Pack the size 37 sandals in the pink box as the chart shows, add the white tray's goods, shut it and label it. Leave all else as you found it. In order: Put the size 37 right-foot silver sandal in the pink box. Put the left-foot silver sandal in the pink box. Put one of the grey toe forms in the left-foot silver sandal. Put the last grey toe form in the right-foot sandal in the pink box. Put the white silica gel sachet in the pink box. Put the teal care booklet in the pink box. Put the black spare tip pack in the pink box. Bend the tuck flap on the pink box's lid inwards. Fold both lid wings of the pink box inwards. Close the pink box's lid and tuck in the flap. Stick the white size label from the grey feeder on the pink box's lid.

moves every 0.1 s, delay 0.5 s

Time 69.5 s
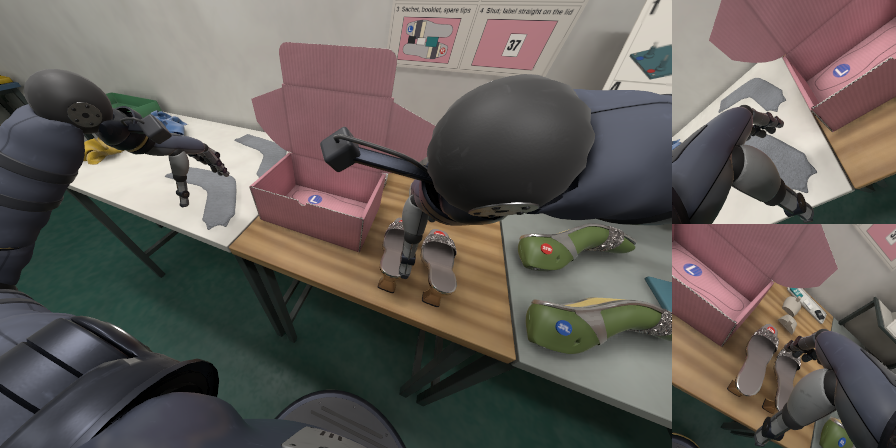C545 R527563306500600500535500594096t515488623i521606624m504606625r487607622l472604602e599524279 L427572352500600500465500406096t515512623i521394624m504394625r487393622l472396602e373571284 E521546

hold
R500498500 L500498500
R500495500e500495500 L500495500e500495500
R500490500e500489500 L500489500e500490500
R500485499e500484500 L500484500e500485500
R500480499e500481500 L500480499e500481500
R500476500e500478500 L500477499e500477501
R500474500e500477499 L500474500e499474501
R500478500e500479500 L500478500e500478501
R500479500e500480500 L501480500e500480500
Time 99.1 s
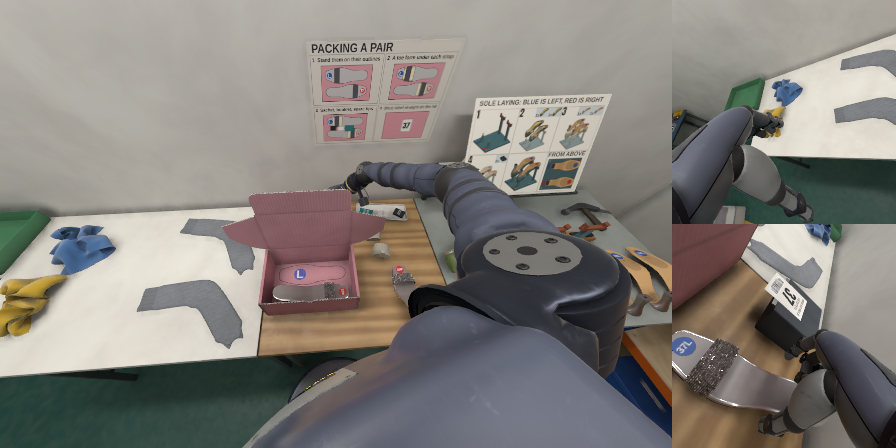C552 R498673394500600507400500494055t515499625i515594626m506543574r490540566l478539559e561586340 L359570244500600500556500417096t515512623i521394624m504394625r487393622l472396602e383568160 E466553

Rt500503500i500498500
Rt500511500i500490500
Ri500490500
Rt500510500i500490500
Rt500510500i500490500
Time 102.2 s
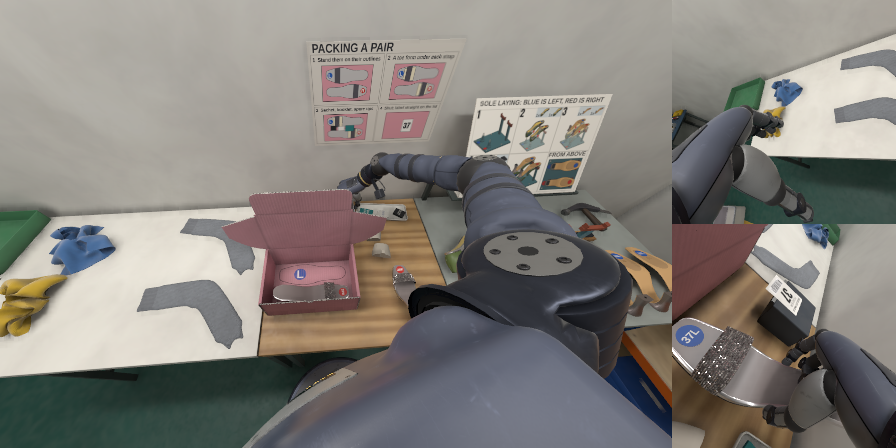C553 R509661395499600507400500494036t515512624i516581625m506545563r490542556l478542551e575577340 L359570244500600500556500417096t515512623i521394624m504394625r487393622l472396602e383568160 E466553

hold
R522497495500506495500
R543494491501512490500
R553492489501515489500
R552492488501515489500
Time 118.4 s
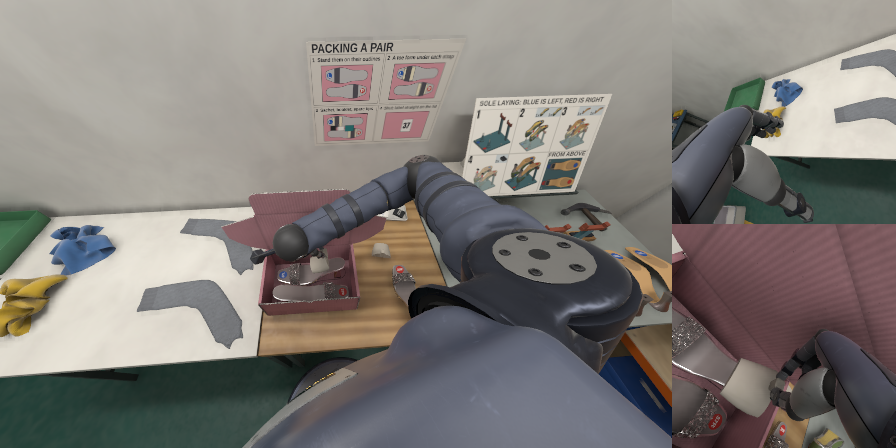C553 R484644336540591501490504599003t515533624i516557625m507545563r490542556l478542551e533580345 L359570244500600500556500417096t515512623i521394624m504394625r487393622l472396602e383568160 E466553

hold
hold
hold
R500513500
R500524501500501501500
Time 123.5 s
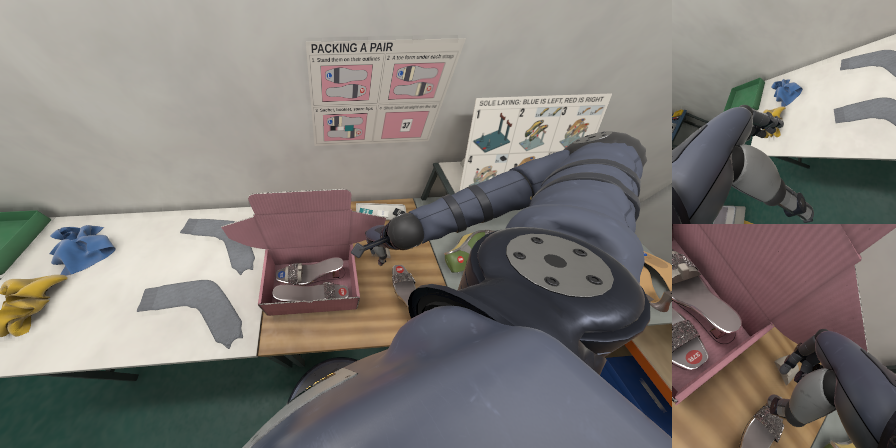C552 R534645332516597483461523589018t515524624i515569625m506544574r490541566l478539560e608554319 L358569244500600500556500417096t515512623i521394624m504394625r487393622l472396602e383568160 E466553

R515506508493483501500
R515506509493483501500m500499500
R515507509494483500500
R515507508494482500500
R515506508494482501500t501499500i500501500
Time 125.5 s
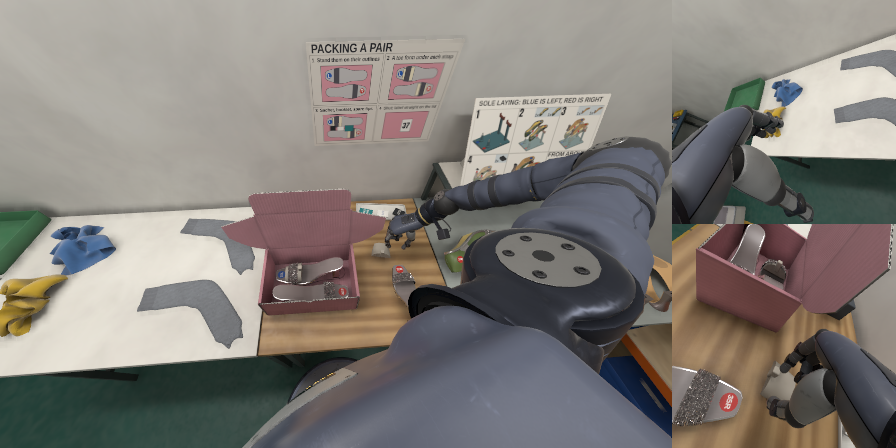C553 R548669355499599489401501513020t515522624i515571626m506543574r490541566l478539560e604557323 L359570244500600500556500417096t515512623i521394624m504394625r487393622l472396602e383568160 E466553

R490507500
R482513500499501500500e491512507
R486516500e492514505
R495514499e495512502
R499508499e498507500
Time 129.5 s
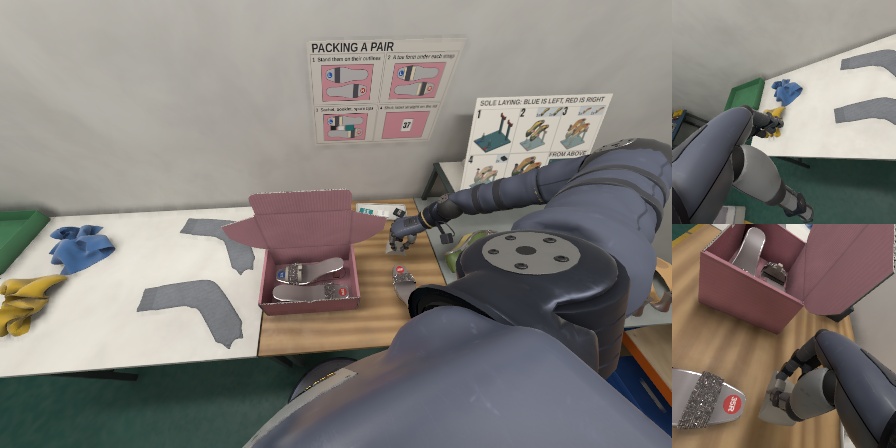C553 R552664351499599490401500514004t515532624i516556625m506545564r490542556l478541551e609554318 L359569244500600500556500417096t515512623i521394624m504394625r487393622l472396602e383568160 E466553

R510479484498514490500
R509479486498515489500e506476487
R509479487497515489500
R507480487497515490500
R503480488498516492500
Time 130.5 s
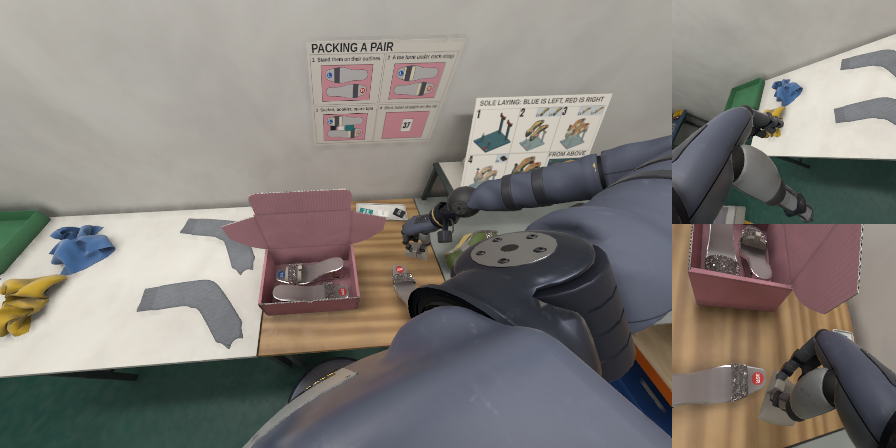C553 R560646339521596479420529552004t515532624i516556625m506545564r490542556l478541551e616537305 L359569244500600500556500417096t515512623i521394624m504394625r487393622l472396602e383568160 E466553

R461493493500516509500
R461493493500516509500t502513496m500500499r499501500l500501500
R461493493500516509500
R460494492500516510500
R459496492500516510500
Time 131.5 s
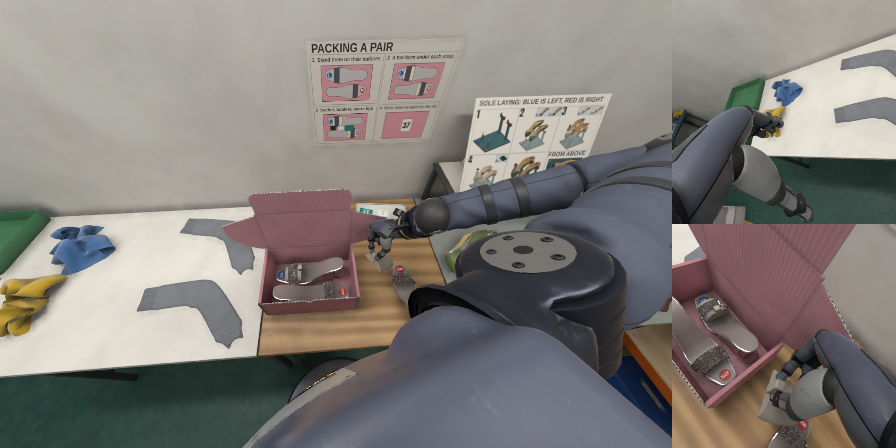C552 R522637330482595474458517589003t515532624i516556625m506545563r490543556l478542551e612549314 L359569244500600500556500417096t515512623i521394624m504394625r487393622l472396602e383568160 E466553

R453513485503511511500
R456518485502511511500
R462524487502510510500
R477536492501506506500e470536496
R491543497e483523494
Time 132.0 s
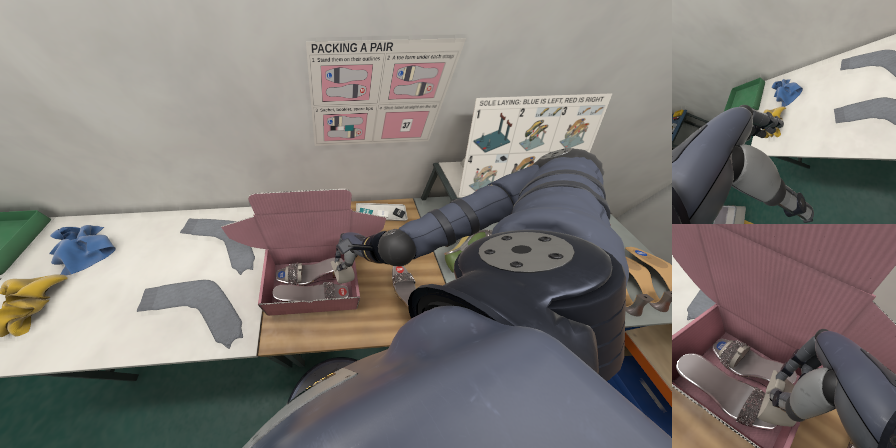C553 R496641323458589484478507597003t515532624i516556625m506545563r490543556l478542551e594570330 L358569244500600500556500417096t515512623i521394624m504394625r487393622l472396602e383568160 E466553

R499530500
hold
hold
hold
R501512500
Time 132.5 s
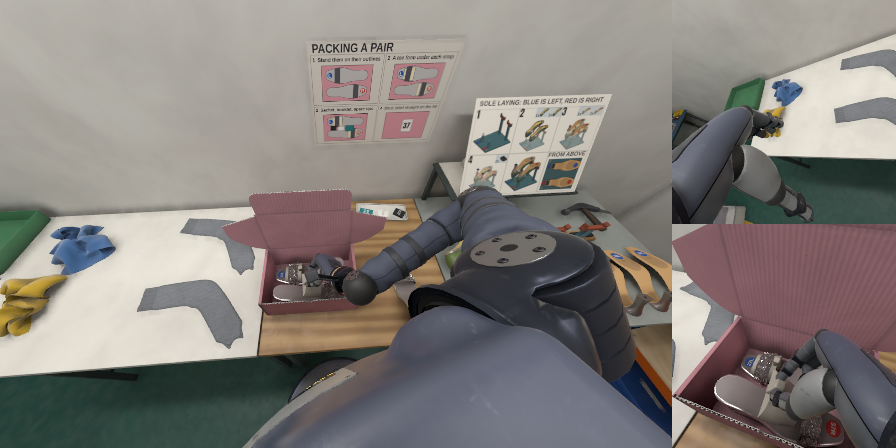C552 R479657318445583493491503600003t515532624i516556625m506545563r490543556l478542551e576592331 L359570244500600500556500417096t515512623i521394624m504394625r487393622l472396602e384568160 E466553

R502524500501501499500
R503521500501501495500
R504512500501500490500
R504507501501500486500e484502506
R503506500502500484500e480502507
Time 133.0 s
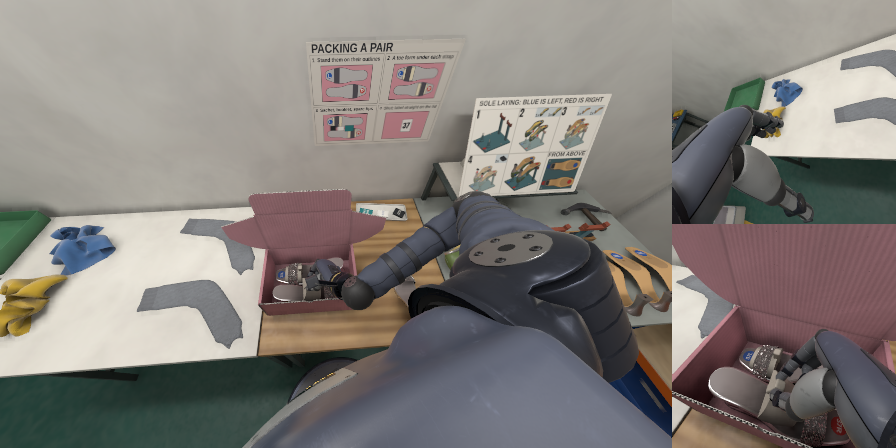C552 R479661318445583493491503600003t515532624i516556625m506545563r490543556l478542551e575594330 L359570244500600500556500417096t515512623i521394624m504394625r487393622l472396602e383568160 E466553

R502505500502500483500
R503506500502500483500
R505506501502500484500
R507506501501500486500
R508504501501500490500
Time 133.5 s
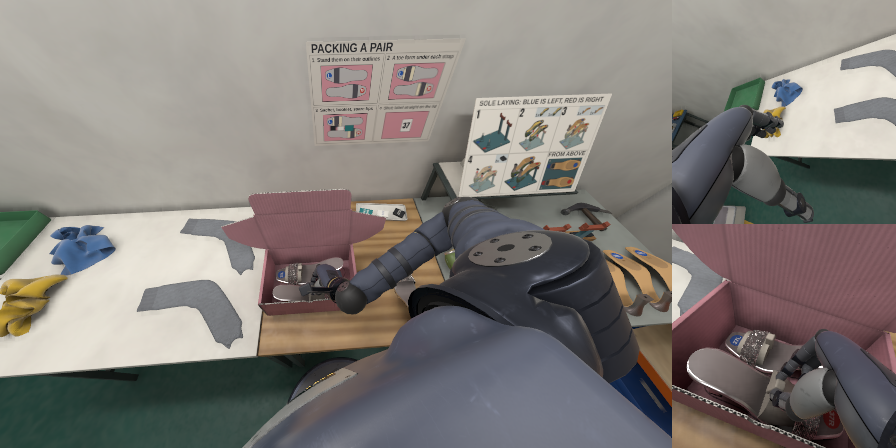C552 R482669318462592495492502600003t515532624i516556625m506545563r490543556l478542551e568597331 L359570244500600500556500417096t515512623i521394624m504394625r487393622l472396602e383568160 E466553

R509502501501500494500t502510498i501490497
R506501500500500497500t501503499i501497499
R503501500t500499500i500501500
Rt500498500i500502500
Rt500497500i500503500
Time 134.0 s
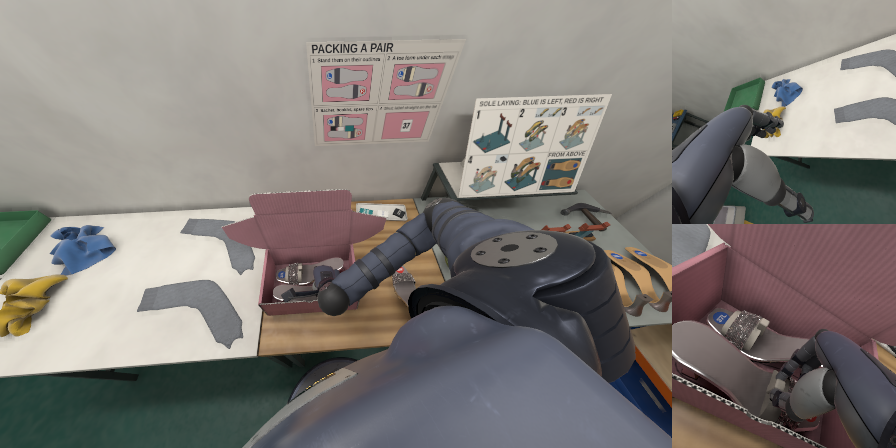C552 R486673319487599498493501600003t515532624i516556625m506545563r490543556l478542551e561600332 L359570244500600500556500417096t515512623i521394624m504394625r487393622l472396602e383569160 E466553

Rt500496500i499504500
Rt500494500i499510500m500499505r500498503l501498503
Rt500497500m500499504r501497504l500499503
Rt500499500m500499508r500498506l500499504
Rt500501500l500499502
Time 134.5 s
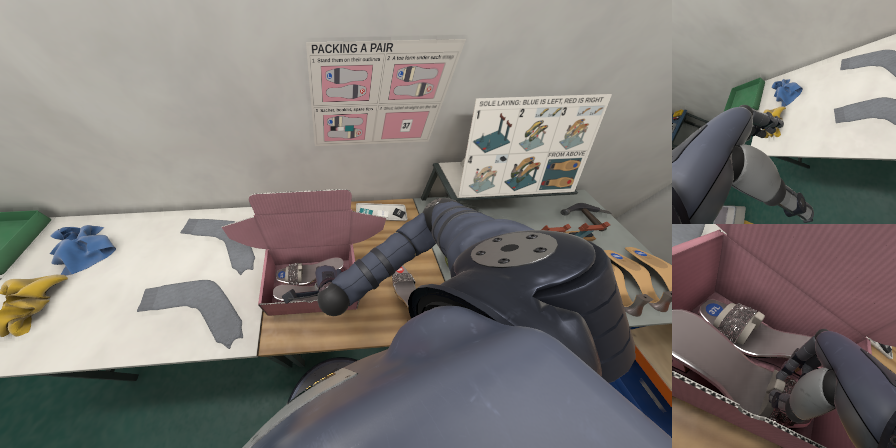C552 R487673319490599498493501600007t515529624i516558626m506545563r490543556l478542551e561600332 L359570244500600500556500417096t515512623i521394624m504394625r487393622l472396602e383569160 E466553

Rm500501504l501498504
Rm500500502r500500502
Rm500500502r500500502l501500504
Rr500500502l501500502
Rm500500502r500500502l500500501
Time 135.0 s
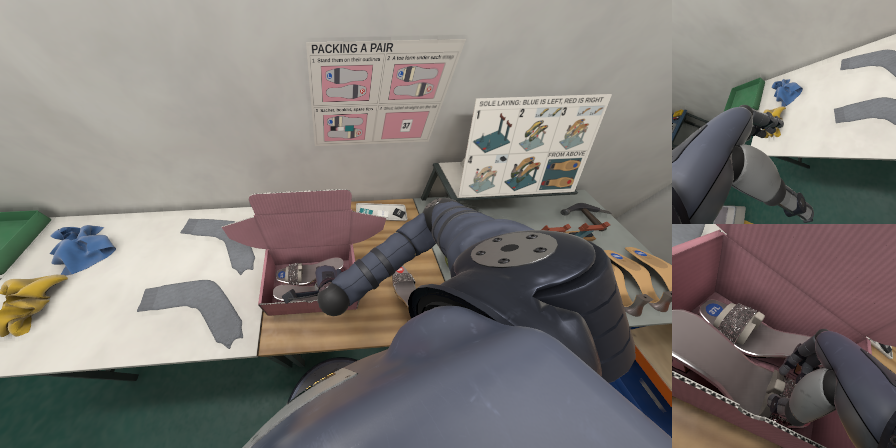C552 R487673319490599498493501600016t515525624i515568626m507543571r490540562l478540555e561600332 L359570244500600500556500417096t515512623i521394624m504394625r487393622l472396602e383569160 E466553

R500497500
R500485500e499494505
R500471501e501489509
R502459504e505484510
R507454507500501500500e511480510
R522463510500503501500e526476506
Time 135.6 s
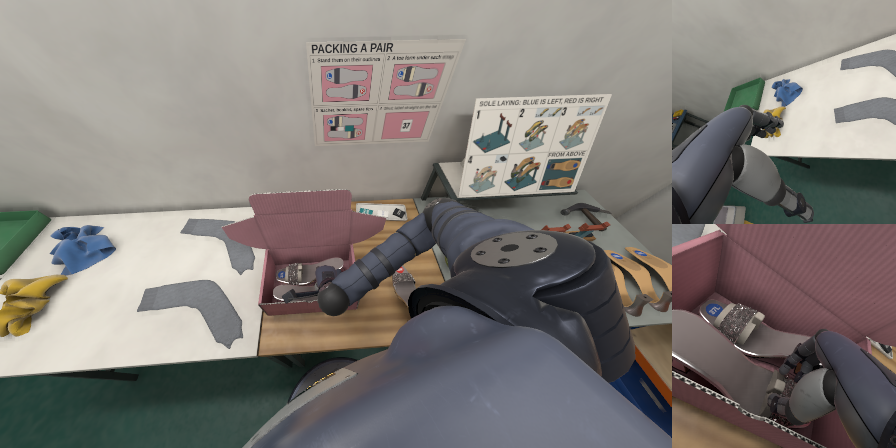C552 R487673319490599498493501600015t515526624i515568626m507543574r490540565l479539559e561600332 L359570244500600500556500417096t515512623i521394624m504394625r487393622l472396602e383569160 E466553

R539476513500505501500t500499500e542473499
R549486514501506502500e551470493
R551491514501506502500t500498500i500501500
R551493514500506502500t500499500
R550494516500506502500t500498500i500502500
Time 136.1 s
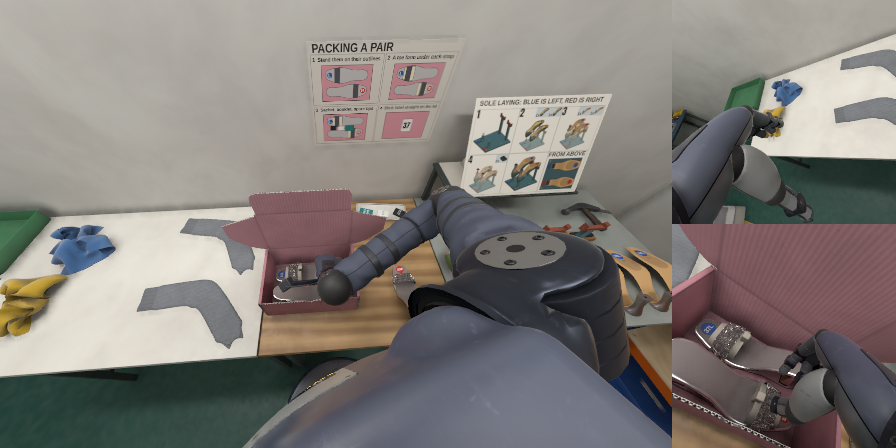C552 R490654321489599499494501600015t515526624i515568626m507543574r490540566l478539559e567590336 L359570244500600500556500417096t515512623i521394624m504394625r487393622l472396602e383568160 E466553

R549495518500505502500
R548497521500504502500t500497500i500503500
R548500524499503501500
R545502528499502501500t501497500i500503500
R539505534499502501500
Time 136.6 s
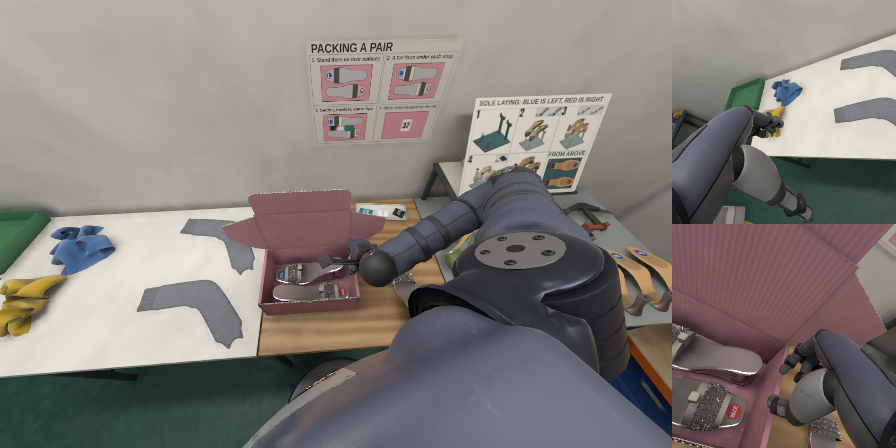C553 R516647329486599501505500600017t515524624i515569626m507543574r490540566l478539559e595571328 L358570244500600500556500417096t515512623i521394624m504394625r487393622l472396602e383568160 E466553

R531509540499502501500t500498500i500502500
R522512545500502500500
R515514548501502500500t500498500i500501500
R507516550501502500500t500499500
R503517550500502500500t500499500i500501500
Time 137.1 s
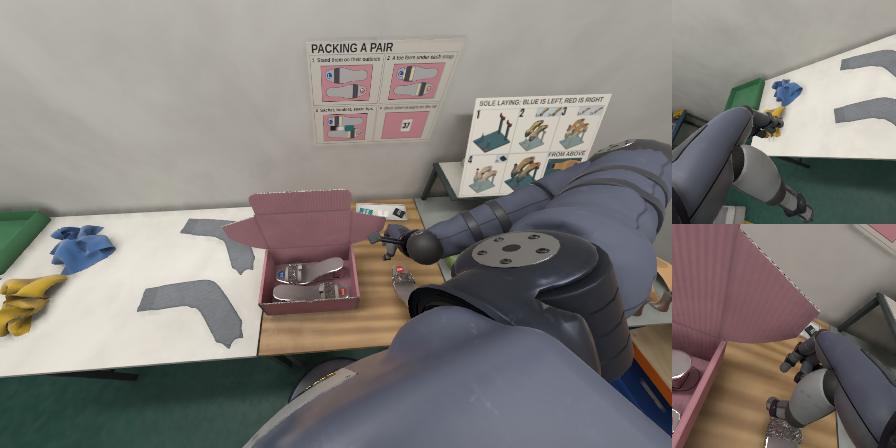C552 R543647344483599500511502599023t515520624i515573626m507543574r490540566l478539559e611550315 L358570244500600500556500417096t515512623i521394624m504394625r487393622l472396602e383568160 E466553

R500517549501502500500
R499517549501502500500t500499500
R499517549501502499500e479521520
R499518550501502499500t500499500i500501500e476520521
R499519549501502500500e474522520
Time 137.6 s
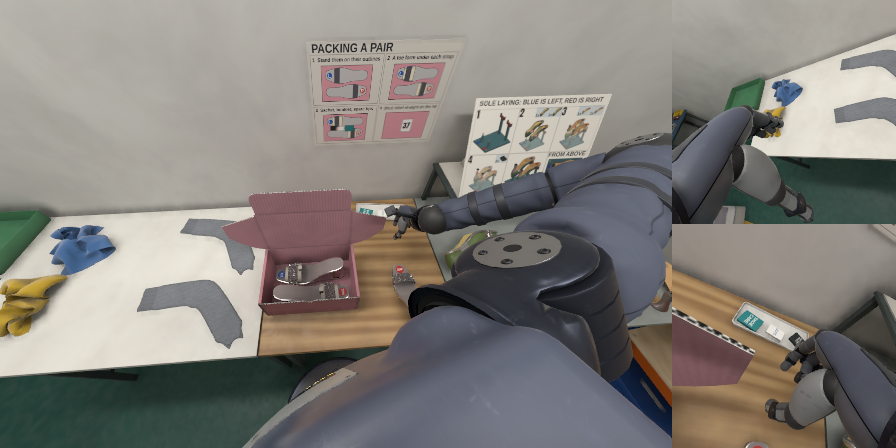C552 R550656370482598501515502599026t515519624i515575626m507543574r490540566l478539559e608554318 L359570244500600500556500417096t515512623i521394624m504394625r487393622l472396602e383568160 E466553

R499521547501502500500e471522520
R499531538
R498537528501501499500
R500526513
R500509503
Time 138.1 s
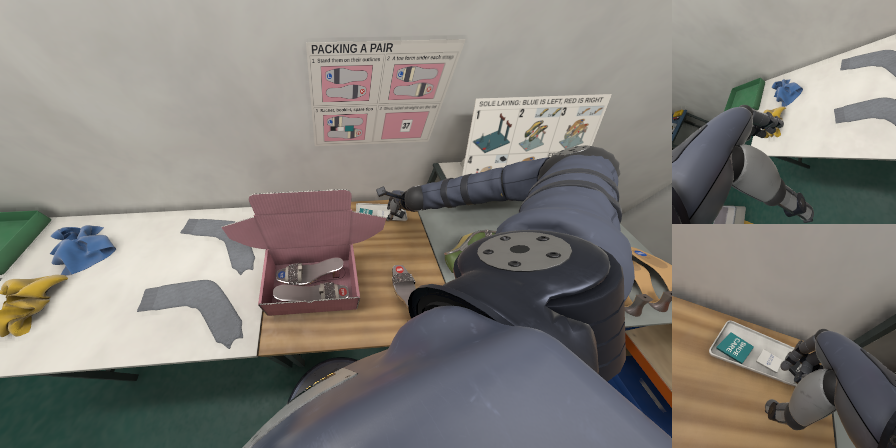C552 R550665395483598502518501598027t515518624i515576626m507543574r490540566l478539559e597566329 L359570244500600500556500417096t515512623i521394624m504394625r487393622l472396602e383569160 E466553

hold
R501500498501500500500
hold
hold
hold
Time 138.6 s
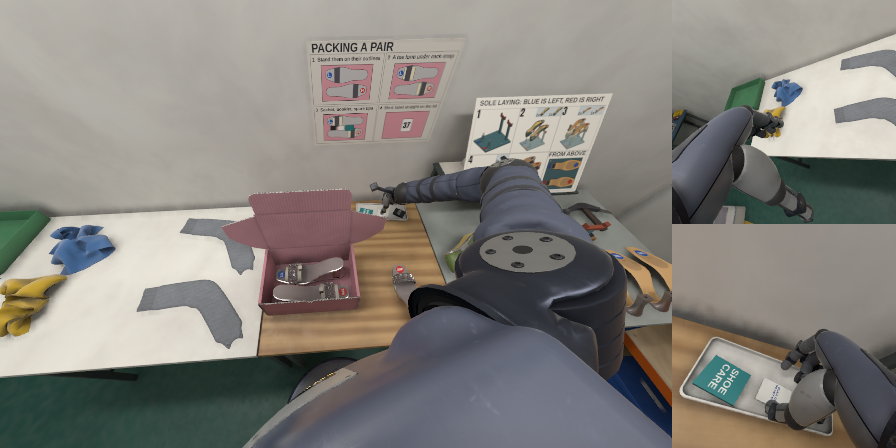C553 R549678410483598503519501598027t515518624i515576626m507543574r490540566l478539559e584576335 L359569244500600500556500417096t515512623i521394624m504394625r487393622l472396602e383568159 E466553

hold
R500509499t500503500i500496499
R499518499t500506499i500493499m500500497r500500498l501501498
R499517500t500503500i500497500m499500500r501500500l501500500
R500511501t500499500i500502500r500500501
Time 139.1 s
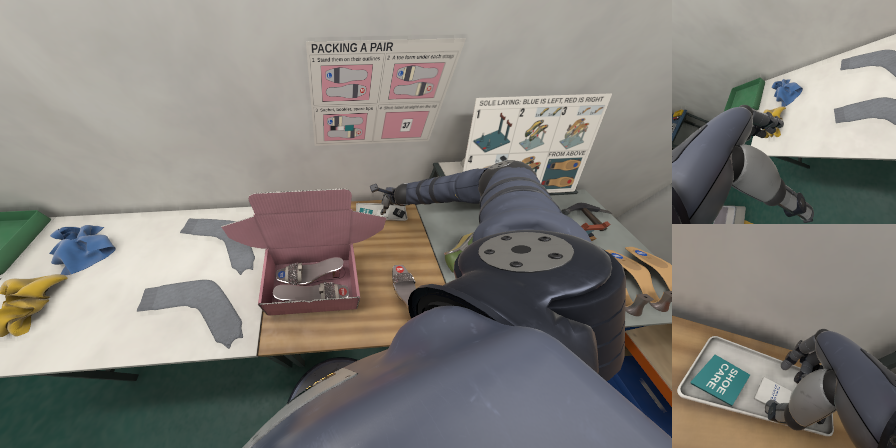C553 R549678410483598504519500598027t515518624i515576626m507543574r490540566l478539559e584576335 L359569244500600500556500417096t515512623i521394624m504394625r487393622l472396602e383568160 E466553

R500506502l500500501
R501504502
hold
hold
R500502501
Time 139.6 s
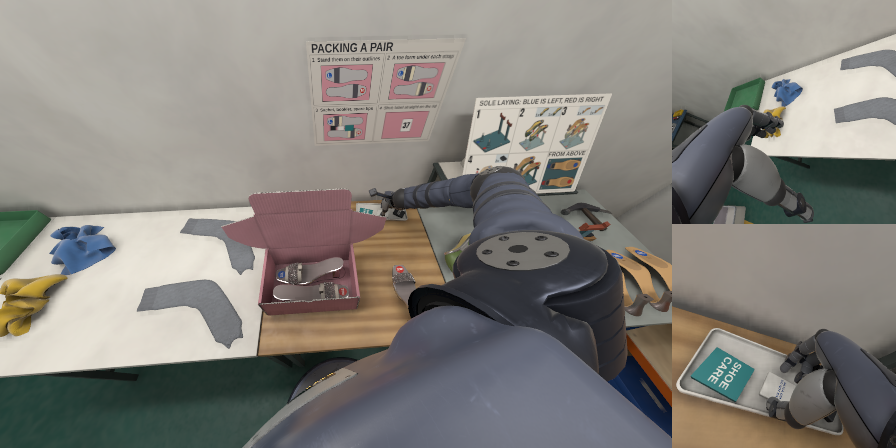C553 R549685410483598504519500598022t515521624i515573625m506543574r490540565l479539559e581581335 L359569244500600500556500417096t515512623i521394624m504394625r487393622l472396602e383568160 E466553

Rt500505500i500496500
hold
hold
Rt499505500i499496500
Rt499504500
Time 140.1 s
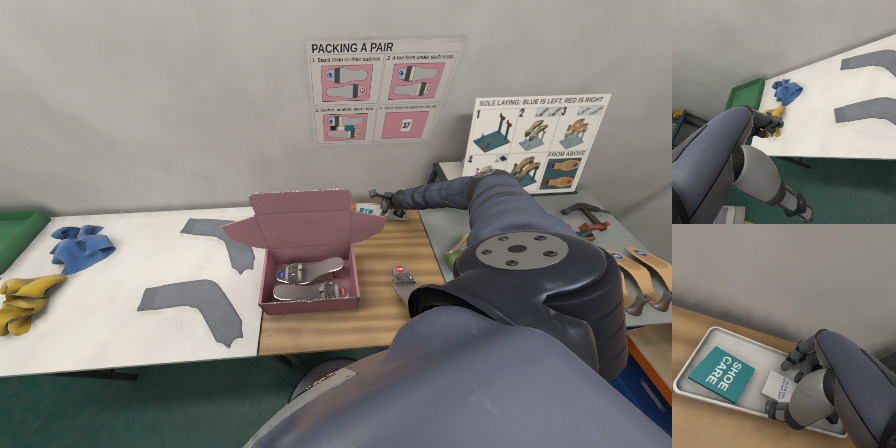C552 R549685411483598504520500598025t515519624i515575625m506543574r490540566l479539559e580582335 L359569244500600500556500417096t515512623i521394624m504394625r487393622l472396602e383568160 E466553

Rt500504500i500496500
Rt500505500i500495500
Rt500504499i500497499r500500499
Rt500506499i501495499m501500497r500500497l500500498
hold
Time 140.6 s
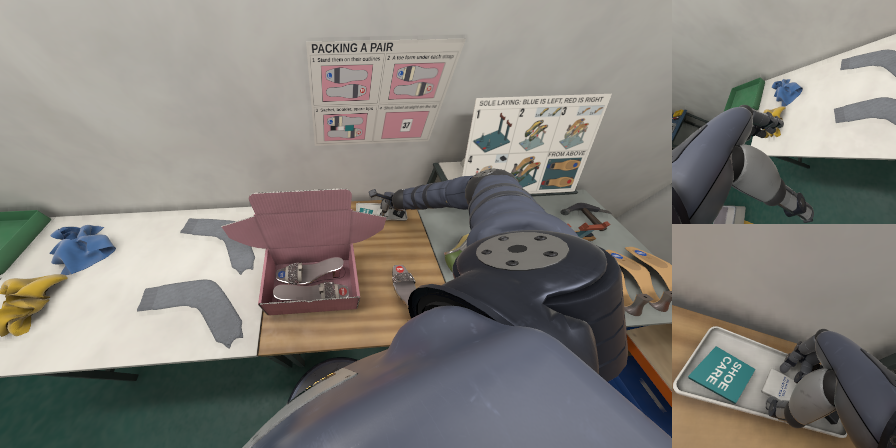C552 R549685411483598504520500598019t515523625i515569626m506543574r490540566l479539559e580582335 L359570244500600500556500417096t515512623i521394624m504394625r487393622l472396602e383568160 E466553

Rt500507499i501494499m500500497r500500497l501500497
Ri500495499m500500497r500500497
Rm500500497l501501498
Rm500500497r500501498l500501498
hold
R500500500m500501498r500501498l500501498
R500494500
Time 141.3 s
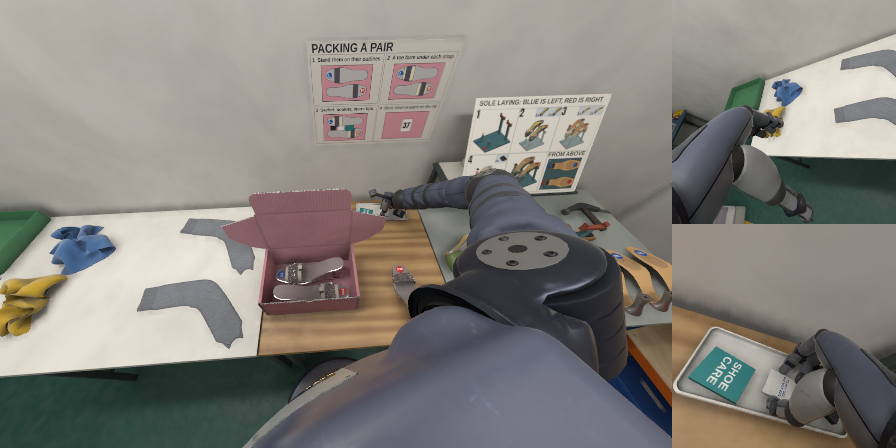C552 R549685411483598504520500598018t515523624i516568625m506543571r490540563l479539557e580582335 L359569244500600500556500417096t515512623i521394624m504394625r487393622l472396602e383568160 E466553

R501482495
R502467486t500505499i500496499
R502467484m500500501r500500501l500499501
R500482491
hold
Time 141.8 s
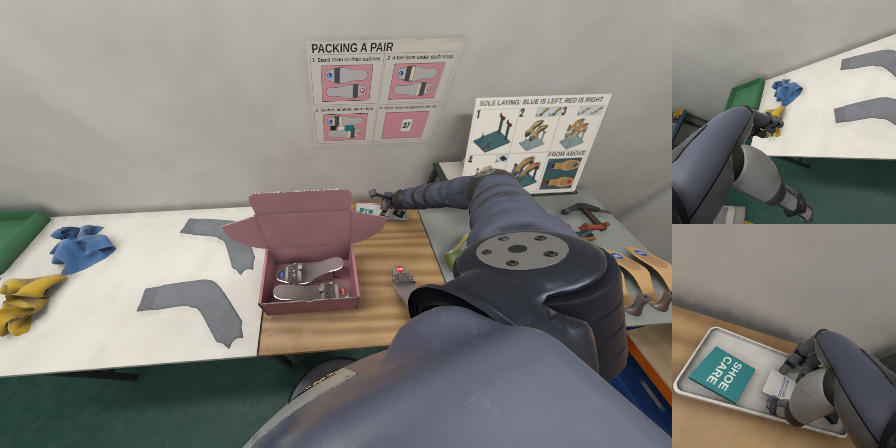C553 R549684411483598503519500598018t515523624i515568625m506544567r490541559l479541554e581581335 L359569244500600500556500417096t515512623i521394624m504394625r487393622l472396602e383568160 E466553

hold
hold
Rm500500501
hold
R501499498
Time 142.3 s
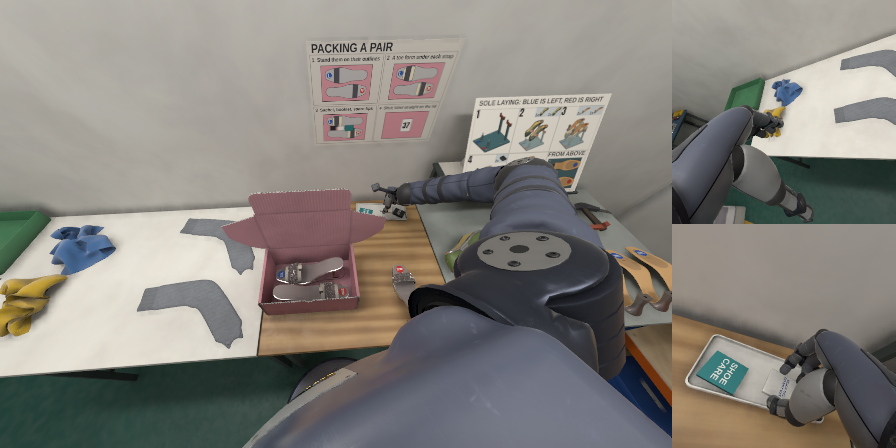C552 R550673406483598504520499598018t515524624i515569625m507544567r490541560l478540554e590573333 L358569244500600500556500417096t515512623i521394624m504394625r487393622l472396602e383568161 E466553

R501500499
hold
hold
hold
R506491479500500501500
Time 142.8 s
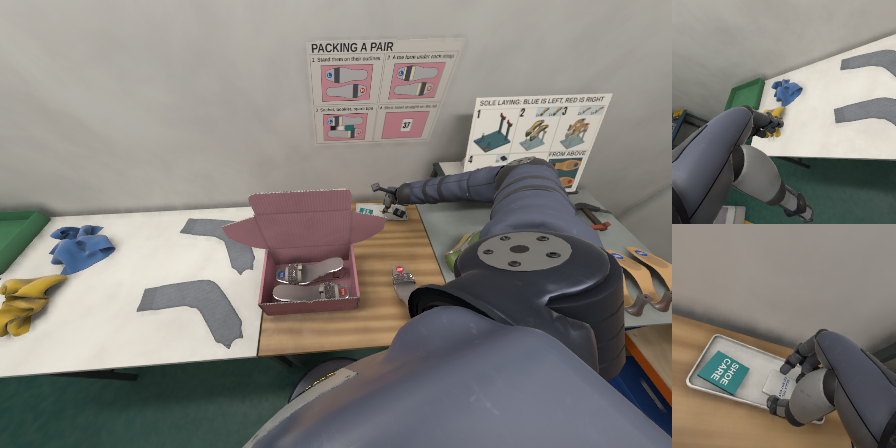C552 R550673406483598504519500598018t515524624i515569625m507544568r490541560l478540554e590573332 L358569244500600500556500417096t515512623i521394624m504394625r487393622l472396602e383568160 E466553

R512482458500499502500
R516478450500498503500
R514478449499497503500
R509479450499497503500
R503481450499498503500
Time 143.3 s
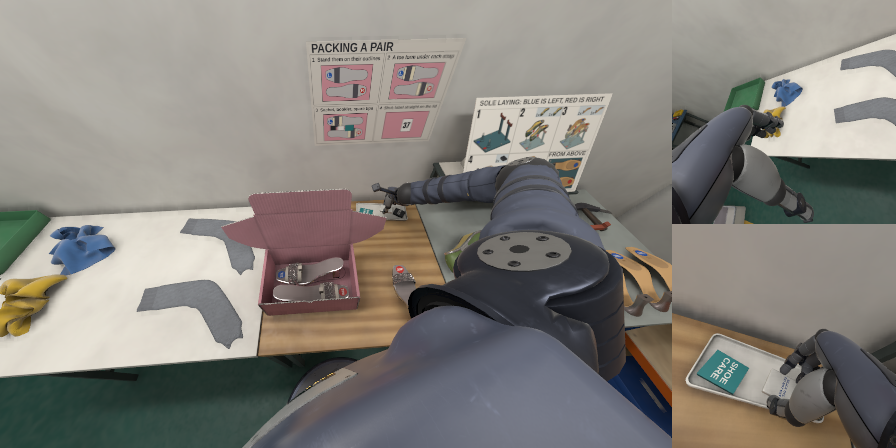C553 R551672402482598503519500598018t515524624i515569625m507544568r490541560l478540554e593571330 L359569244500600500556500417096t515512623i521394624m504394625r487393622l472396602e383568159 E466553

R496482449500498503500t500506499i501494499
R490483448500498503500m500500499
R482485450500498502500r500501499
R475487454500498502500
R469490457500498502500m500500499l500501499
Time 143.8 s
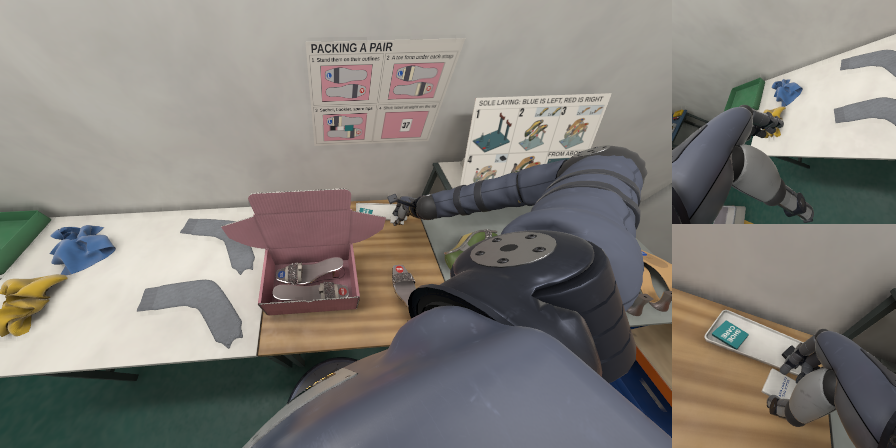C552 R556662378478598503516501599018t515524624i515569625m507544568r490541560l478540554e608555319 L358569244500600500556500417096t515512623i521394624m504394625r487393622l472396602e383568160 E466553

R465491460500498501500
R460493463500498501500
R457495467500497502500
R453498473500496502500i501495499e479534520
R450500479500496502500t501505499i501496499m500500501l501499501
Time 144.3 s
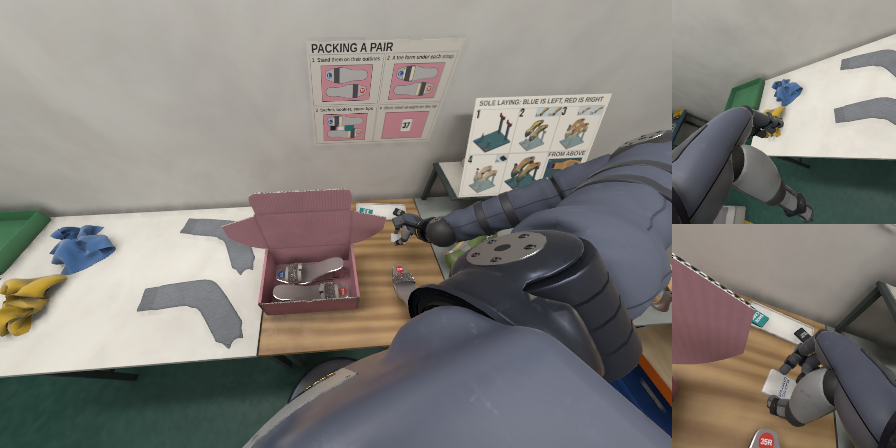C552 R547653351474597503512500599018t515524624i515569625m507544567r490542559l478540554e611550315 L358569244500600500556500417096t515512623i521394624m504394625r487393622l472396602e383568160 E466553

R447502486500496503500i500499500r500499501
R447505489499495503500t500500501i499501501m500500508r500498507l501498506
R446505493499495503500t499501501i499499501
R446505494500495503500t500502501i500498501e458532517
R446505495500495503500t500504500i501496500e456528515
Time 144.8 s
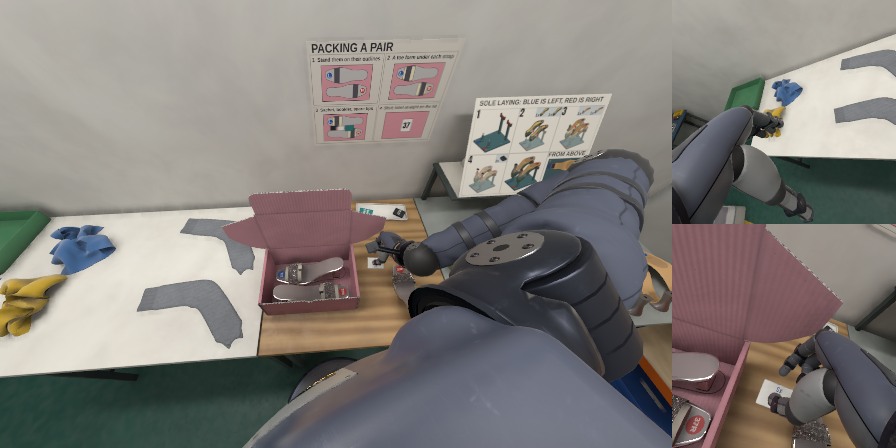C552 R523650334471596502507500600011t515529624i516564624m507544566r490542559l478541553e601567324 L358570244500600500556500417096t515512623i521394624m504394625r487393622l472396602e383569160 E466553

R447507495500494503500t500505500i501495500e457526510
R453515496500495503500t500505500i500495500e461524505
R463526496500496502500t500504500i500495500
R480540497t500504500i500495500
R494547499t500504500i501495500e488520490
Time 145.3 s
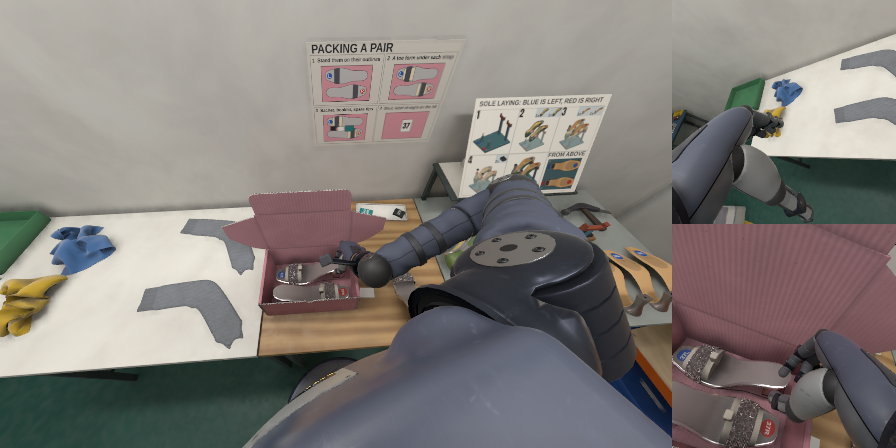C552 R491653328466594498497501600008t515531624i516563626m507544574r490540566l479539560e580586333 L359570244500600500556500417096t515512623i521394624m504394625r487393622l472396602e383569160 E466553

R501538500t500504500i501495500e494513492
R502523500t500496500i500502500e497507495
R501510500t500486500i499515500
Rt499481500i498521500
Rt500485500
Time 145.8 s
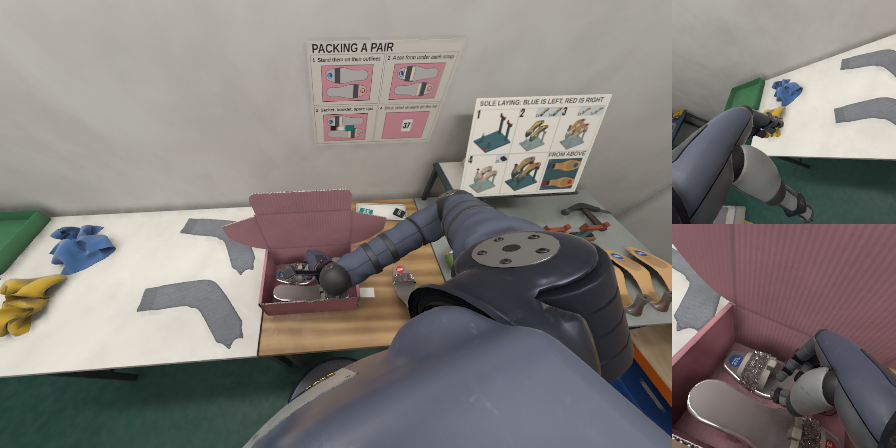C552 R475667326464593496491501600000t515537624i516556626m507544574r490540566l479539560e565598332 L359570244500600500556500417096t515512623i521394624m504394625r487393622l472396602e384568160 E466553

hold
Rt500497500
hold
hold
hold
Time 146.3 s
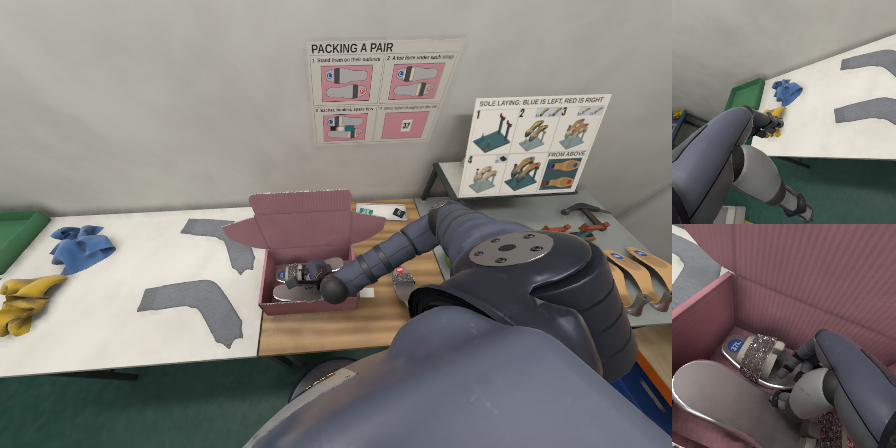C552 R475676326463593496491501600021t515522625i515572626m507544574r490540566l479539560e564600330 L359570244500600500556500417096t515512623i521394624m504394625r487393622l472396602e383569160 E466553

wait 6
R500500501
hold
hold
hold
R500478500
R502457499
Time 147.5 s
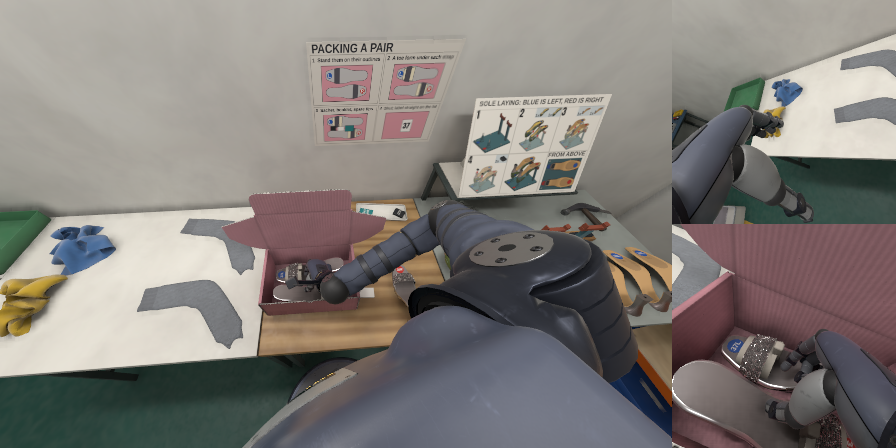C552 R475676326463593496491501600026t515519625i515574626m507544574r490540566l479539560e564600330 L359570244500600500556500417096t515512623i521394624m504394625r487393622l472396602e383569160 E466553

R511453499e515479510
R523461498500501498500t500499500i500501500e521477508
R536473497500501497500e530477502
R546484497500501496500i500501500e537476496
R551489496500502495500
R551490496500502495500t500499500i500501500
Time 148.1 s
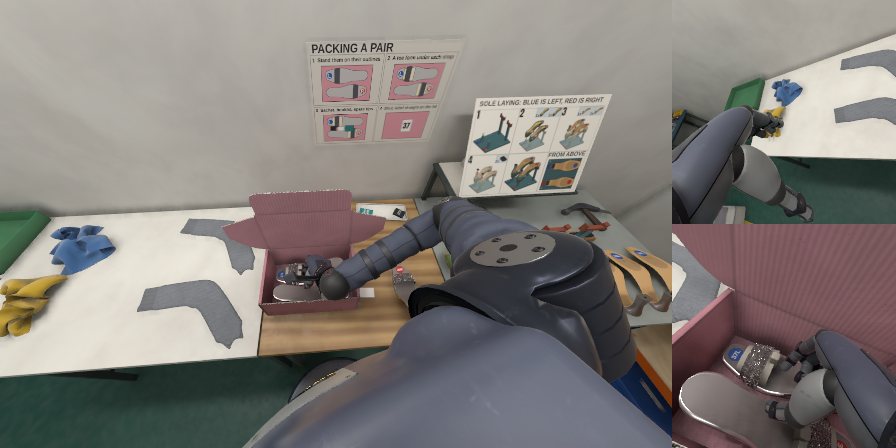C552 R477662326463593496491501600026t515519625i515574626m507544574r490540566l479539560e568595333 L359570244500600500556500417096t515512623i521394624m504394625r487393622l472396602e383569160 E466553

R550494496500502495500
R549499496500502495500t500498500i500502500
R545512494500502495500
R539526494500502494500t500498500i500502500
R530538495501502494500
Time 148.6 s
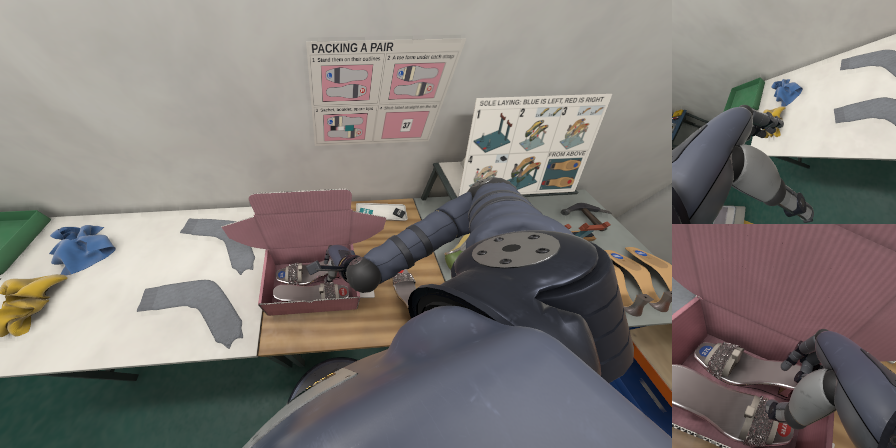C553 R498652325469595497494501600027t515518625i515575626m507544574r490540566l479539560e587581331 L358570244500600500556500417096t515512623i521394624m504394625r487393622l472396602e383568160 E466553

R521545495501502495500e491519499
R509549497e484526502
R500547499e482528501
R498530499500500499500
hold
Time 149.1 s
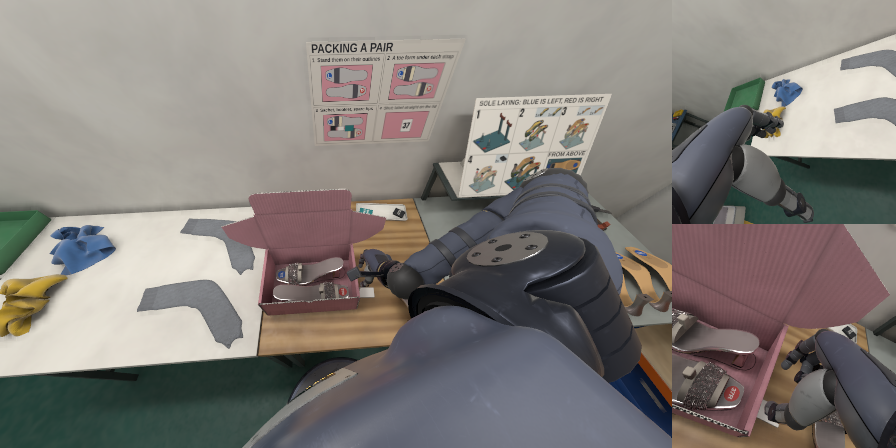C552 R524661322480598499498500600031t515516625i515578626m507544574r490540566l479539560e598575324 L358570244500600500556500417096t515512623i521394624m504394625r487393622l472396602e383568160 E466553

hold
hold
R500510501t500501500i500499500
R500520502
R500519501
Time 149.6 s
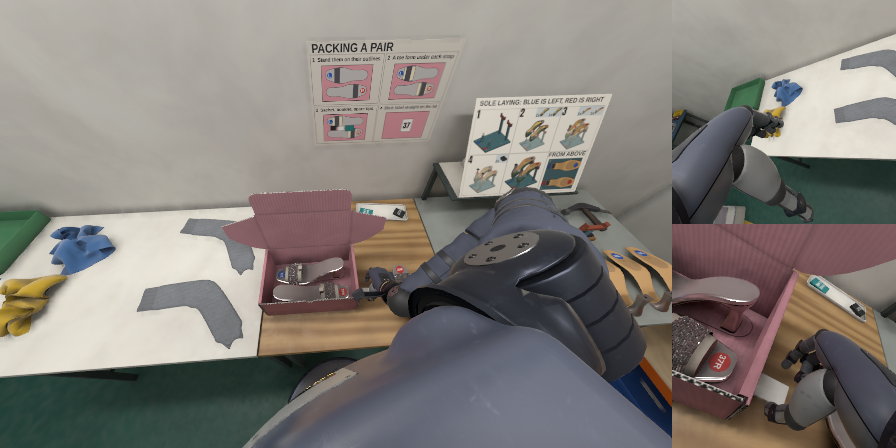C553 R526680321482598500499500600031t515515625i515578626m507544574r490540566l479539560e592585324 L359570244500600500556500417096t515512623i521394624m504394625r487393622l472396602e383568160 E466553

R500512500
hold
R501503499t500504500i500494500
Rt500505500 L500500501
Ri500493500
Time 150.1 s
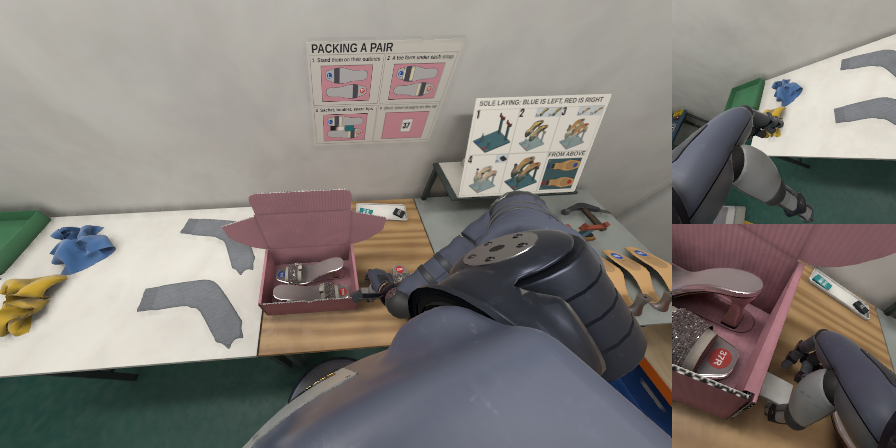C552 R526685322483598500499500600030t515516625i515578626m507544574r490540566l479539560e590588324 L359570244500600500556500417096t515512623i521394624m504394625r487393622l472396602e383568160 E466553

Ri500492500
Rt501506500i501492500
Ri500490499
Rt500506500i500489499
R501503499i501490499
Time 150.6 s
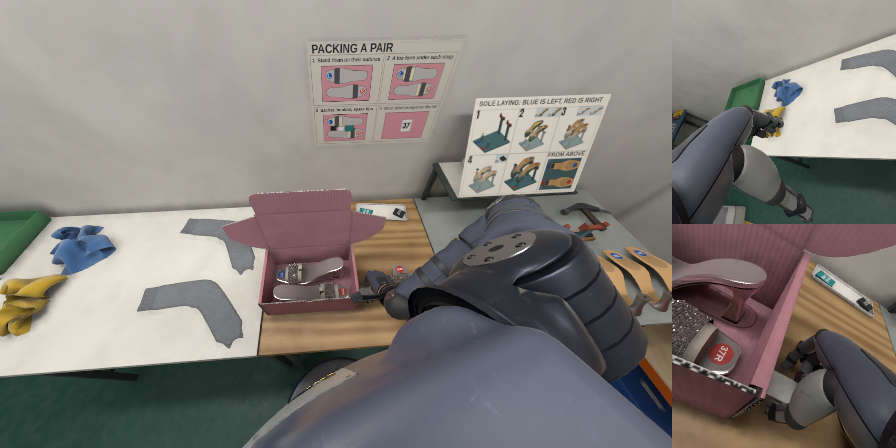C552 R526686322482598500499500600028t514517625i515575626m507544574r490540566l479539560e590589324 L358570244500600500556500417096t515512623i521394624m504394625r487393622l472396602e383569160 E466553

R501499500t500502499i501496499
R501493500t500507498i501492497m500500498r500500498l500501498
R500482500t501509498i501492497m500500497r500500497l500500497
R500473500t501507499i501495499m500500497
R500466500t501506499i501496499m500500497r500500497l500500498e509480504
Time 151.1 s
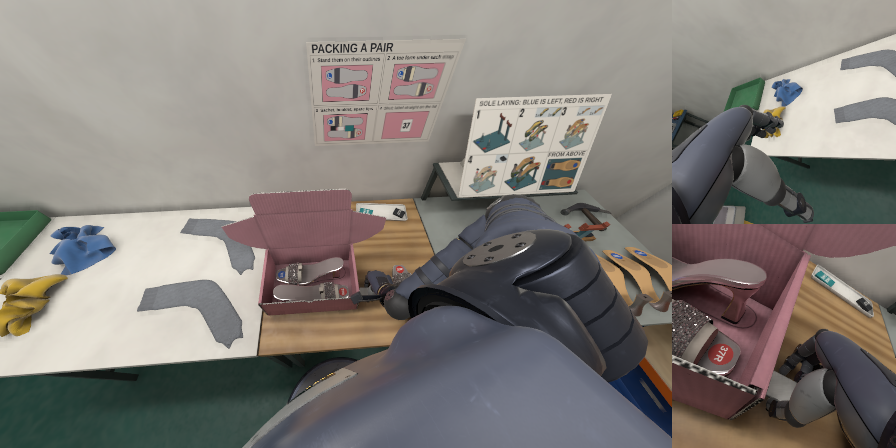C552 R526686322483598500499500600020t515521625i515567626m507544574r490540566l479539560e590589324 L358570244500600500556500417096t515512623i521394624m504394625r487393622l472396602e383568160 E466553

R500465500m500500497l500501498
R500478500m500500497r500501498
R500493500i500495499
hold
hold
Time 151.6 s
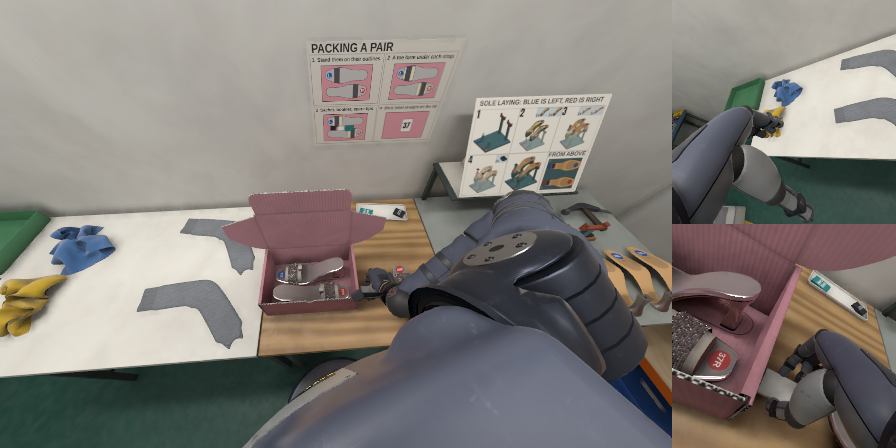C552 R526675322483598500499500600019t515521624i515566625m507544571r490540563l479539557e594582325 L358570244500600500556500417096t515512623i521394624m504394625r487393622l472396602e383568160 E466553

R498479503499500502500
R495460505498499503500
R484458506498499503500
R472467506498499503500
R461481506
